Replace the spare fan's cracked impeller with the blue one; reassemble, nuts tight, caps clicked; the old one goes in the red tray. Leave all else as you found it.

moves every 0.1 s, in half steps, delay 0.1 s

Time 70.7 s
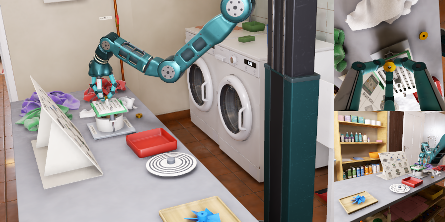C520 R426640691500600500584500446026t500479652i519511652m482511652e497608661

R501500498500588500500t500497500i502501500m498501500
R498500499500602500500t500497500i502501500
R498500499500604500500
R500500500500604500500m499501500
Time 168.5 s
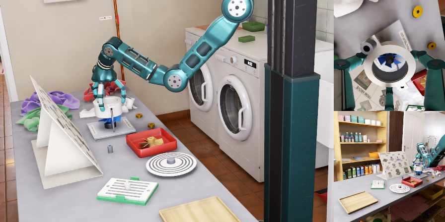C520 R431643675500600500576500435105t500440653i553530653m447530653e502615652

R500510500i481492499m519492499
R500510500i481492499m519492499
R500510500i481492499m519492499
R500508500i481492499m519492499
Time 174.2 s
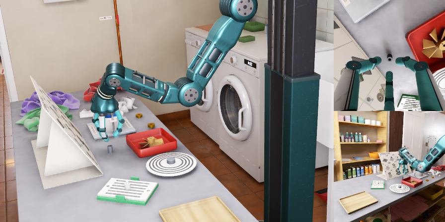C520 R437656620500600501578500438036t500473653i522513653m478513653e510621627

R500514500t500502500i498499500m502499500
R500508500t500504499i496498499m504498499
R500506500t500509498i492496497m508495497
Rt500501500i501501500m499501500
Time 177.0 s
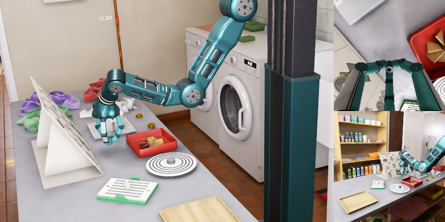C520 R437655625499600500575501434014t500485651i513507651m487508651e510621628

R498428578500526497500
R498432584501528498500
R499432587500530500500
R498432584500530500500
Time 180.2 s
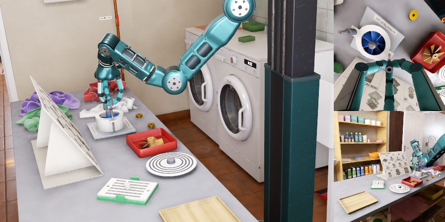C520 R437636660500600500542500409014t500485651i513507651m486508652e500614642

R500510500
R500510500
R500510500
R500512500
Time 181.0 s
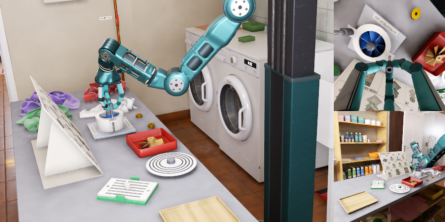C520 R437640660500600500542500409013t500485651i513507651m487508652e501615642

R500514500
R500510500
R500508500
R500510500
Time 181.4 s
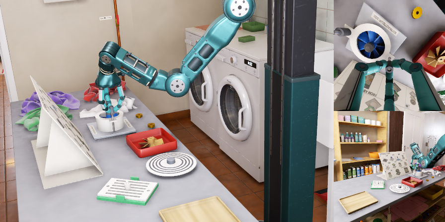C520 R437643660500600500542500409014t500485651i513507651m486508652e502616642

R500512500
R500512500
R500510500
R500508500
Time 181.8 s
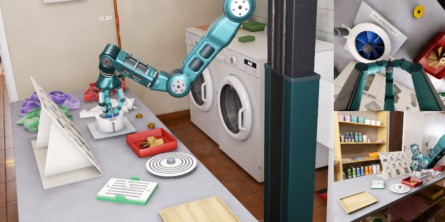C520 R437646660500600500542500409014t500485651i513507651m486508652e503617642

R500510500
R500510500
R500510500
R500510500
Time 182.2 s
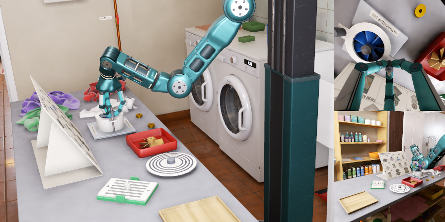C520 R437648660500600500542500409014t500485651i513507651m486508652e504617642

R500510500
R502510501
R502508501
R500504500
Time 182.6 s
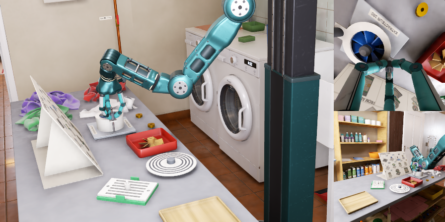C520 R437650660500600500542500409014t500485651i513507651m486508652e505618642

hold
hold
Rt500504498i495496497m503498498
Rt500501499i498499499m501499499
Rt500499500i501500500m499500500
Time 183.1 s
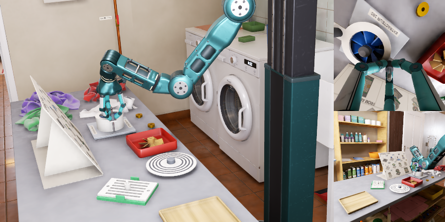C520 R437650660500600500542500409014t500485651i513507651m486508652e505618642

Rt500499500i501501500m499501500
Rt500498500i502501500m498501500
Rt500497500i502501500m498501500
Rt500496500i503502500m497502500
Rm497502500
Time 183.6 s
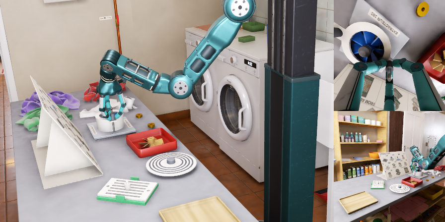C520 R437650660500600500542500409019t500482651i515509651m484509652e505618642

Rt500497501i503502501
hold
Rt500498501
Ri501501500
R500496500m499500500
R500486500
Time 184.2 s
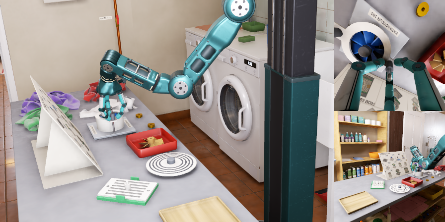C520 R437650660500600500542500409027t500478652i519511652m481511652e505618642

R500470500
R500444500
R501424496t500497500i503502500m497502500
R503430476500494500500t500491500i508504500m493504500
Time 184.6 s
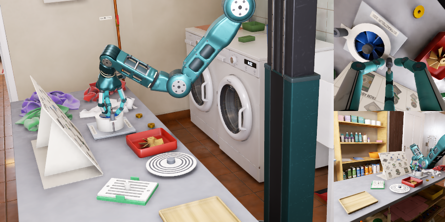C520 R437641660500600500542500409028t500478653i519511652m481511652e501615642

R506450454501490498500t500486500i512507500m488507500
R508478427501484498500t500483500i515509500m485509500
R511496406500480500500t500482500i516509500m484509500
R514506396498478499500t500482500i516510500m483510500
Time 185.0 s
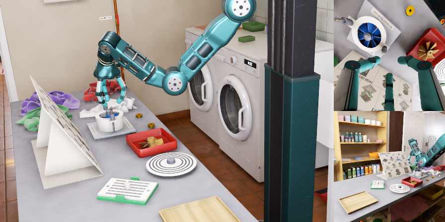C520 R438632648500600500550500413058t500462653i532518652m468518652e500614635

R513508394498478499500t500482500i517510500m483510500
R512508399500478500500t500482500i517510500m483510500
R512508399500478500500t500482500i517510500m484509500
R512508396500478500500t500482500i516509500m484509500
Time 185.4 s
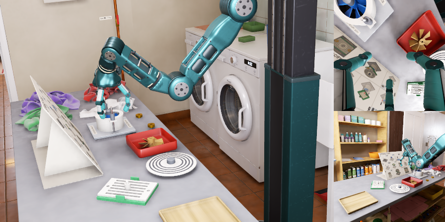C520 R441634625500600501564500423104t500439653i552530653m448530653e504615624

R512506396498478499500t500482500i516509500m484509500
R513506397497478500500t500487500i513507500m487508500
R513508397497476500500t500492500
R513506397500476500500t500496500
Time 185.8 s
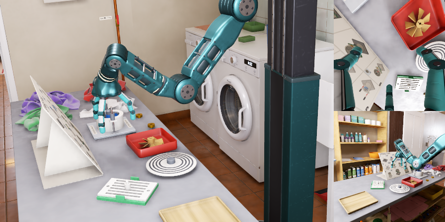C520 R443636602500600500576500435146t500419653i571541653m430541653e506614614

R512506396500478500500
R512506396499478502500
R513506397499478502500t500501500
R512508401498480499500
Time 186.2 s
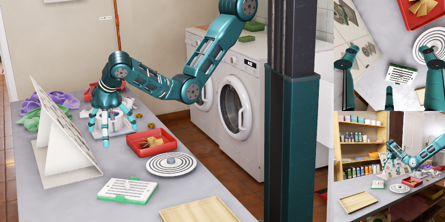C520 R446637579500600501586500449148t500416653i572542653m428542653e508610603

R511512409498480499500
R509528417499482502500
R509546426499484502500
R507560437497486500500
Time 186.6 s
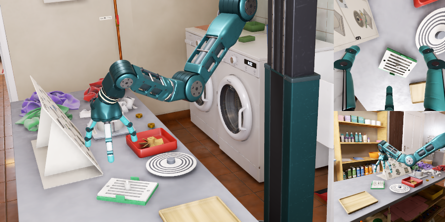C520 R448642559500600501593500462148t500417653i572542653m428542653e510605594

R507564450497490500500
R505552470499494502500
R501536487
R498522499
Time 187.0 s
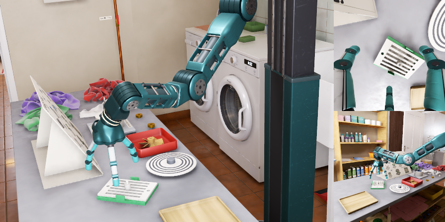C520 R449654550500600501595500469148t500417653i572542653m428542653e511604592

R499512502
R500506500
R500504500
hold
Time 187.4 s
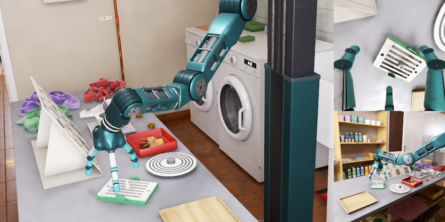C520 R449656550500600500595500468148t500417653i572542653m428542653e511604592

hold
hold
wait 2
R500510500
R502522501
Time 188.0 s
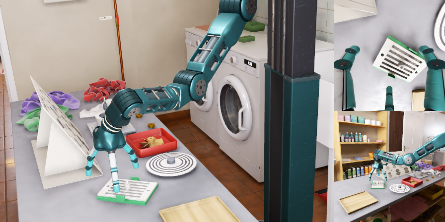C520 R449657550500600500595500468148t500417653i572542653m428542653e511604592

R502534501
R502540501t500502500i498499500m502499500
R500532500500502500500t500508500i493496500m507496500
R500520500t500511500i490494500m510494500
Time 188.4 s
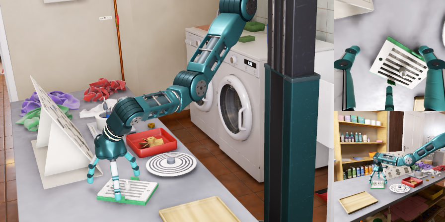C520 R449665550500600500595500468144t500420653i569540653m431540653e512604592

R500508500t500510499i491495499m509495499
Rt500507499i498499499m509495499
Rt500505499i502501500m498501500
Rt500505500i502501501
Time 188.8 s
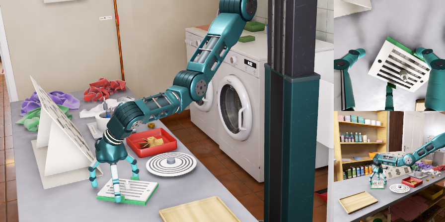C520 R450666550500600500595500468130t500431652i567539651m437536652e512604592

R500500500t500496501i491495502m506496502
Rt500499502i485491502m514492502
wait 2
Rm513493501
hold
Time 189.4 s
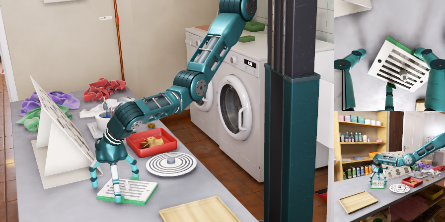C520 R450666550500600500595500468128t500432654i564537652m437536652e512604592

hold
Rm512493502
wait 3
R500484500
R499466502
R498438509
R498414517
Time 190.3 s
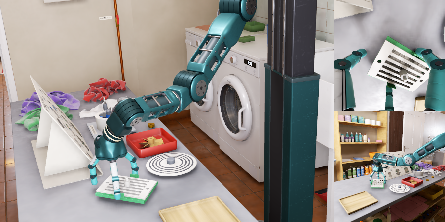C520 R449661550500600500595500468128t500432654i564537652m437536652e512605593

R497400524500498500500
R496396529
R496394529
R496394529
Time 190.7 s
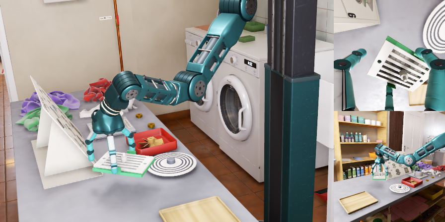C520 R449639556499600500595501469127t500432654i564537652m437536652e510604594

R495396530
R492404536
R490428557
R487456579
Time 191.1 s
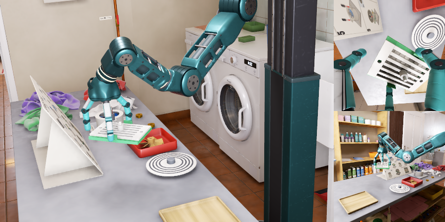C520 R447618563499600500595501469127t500432654i564537652m437536652e504599594

R483482595500502497500
R481496603500506497500
R482502609501508498500
R482504609500510500500
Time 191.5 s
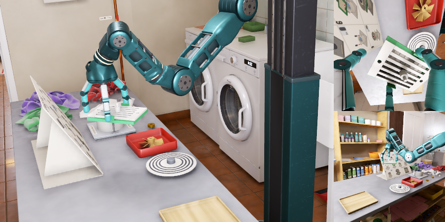C520 R444615584500600500594500466127t500432654i564537652m437536652e500603606

R483506607500512500500
R483510607501514498500
R481512606501516498500
R481514606500518500500
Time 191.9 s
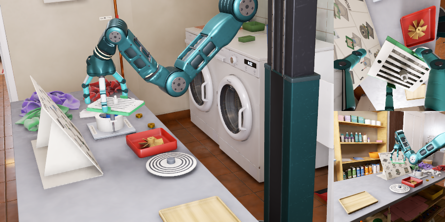C520 R440616608500600500590499457127t500432654i564537652m437536652e497607619

R483514605502522501500
R483512605502524501500
R483512607501526498500
R483514607501528498500
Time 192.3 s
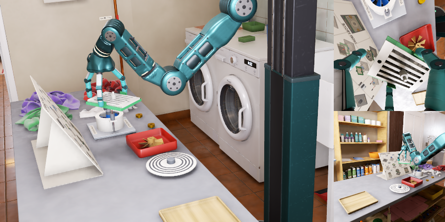C520 R436619631500600500582500443127t500432654i564537652m437536652e496609631

R481514606500530500500
R481512606502530501500
R483512605502534501500
R484512603500536500500
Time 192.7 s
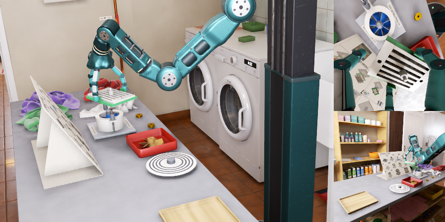C520 R432623655500600500567500426127t500432654i564537652m437536652e494608643

R483512602500536500500
R484514597502536501500
R487522584502534501500
R489532567502528501500
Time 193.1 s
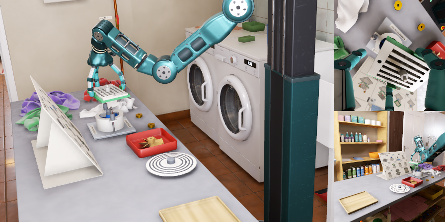C520 R429626677500600500544499410127t500432654i564537652m437536652e491604653

R494532540502516501500
R498528517500508500500
R500520503
R500510500
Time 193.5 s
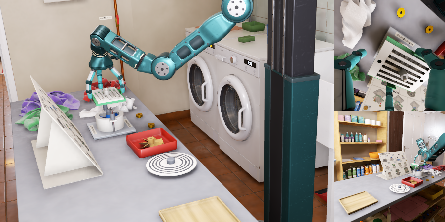C520 R428633685500600499533499406127t500432654i564537652m437536652e492604655

R500506500
hold
R501500498
R500500497
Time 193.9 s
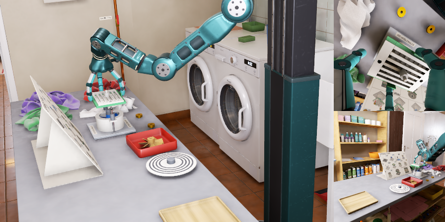C520 R428634685500600500533499406127t500432654i564537652m437536652e492604655

hold
hold
hold
hold
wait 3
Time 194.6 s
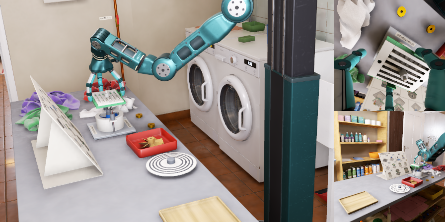C520 R428634684500600500533500406127t500432654i564537652m437536652e492604655

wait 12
R502502501
R500504500
R501508498
R501510498
R500510500
